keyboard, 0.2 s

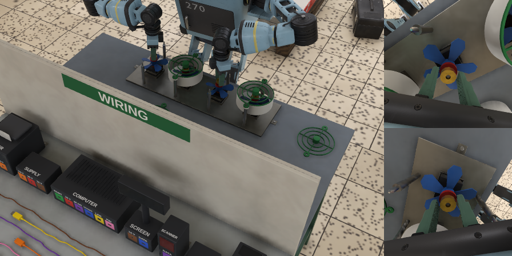R -153 1331 1693, 0 100 0, -5 0 100, 34. L 131 1330 1528, 0 100 0, 28 -1 -96, 34. Base. Camera 1445, 1 73 69, 100 -1 0

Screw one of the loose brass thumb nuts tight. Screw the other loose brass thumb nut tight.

R> q23 L> q23
